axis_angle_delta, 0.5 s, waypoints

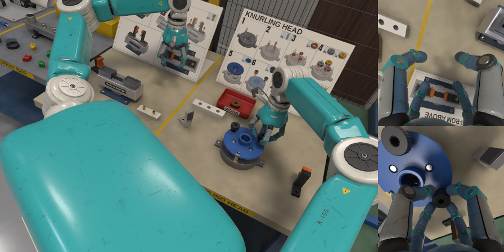R 510 10 92, 0 -1 -100, 58 -81 1, 28, tips 0 -21 123, 20 0 123, 0 21 123, -21 0 123. L 458 399 154, 1 0 -100, -100 0 -1, 59, tips 0 36 123, 36 0 123, 0 -36 123, -37 0 123. Base. Camera -79 -217 681, 52 47 -72, 76 -64 13

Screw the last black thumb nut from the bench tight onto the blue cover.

right position: 0.0 0.0 0.1; rotation: 0.01 0.01 1.00 67.8; gripper: 3.6; thumb: 0.0 -0.4 0.0; index: 0.5 0.0 0.0; middle: 0.0 0.4 0.0; ring: -0.4 0.0 0.0
left position: 0.0 0.0 0.0; gripper: 6.0; thumb: 0.0 -0.1 0.0; index: 0.0 0.0 0.0; middle: 0.0 0.0 0.0; ring: 0.0 0.0 0.0
base: 0.0 0.0 0.0
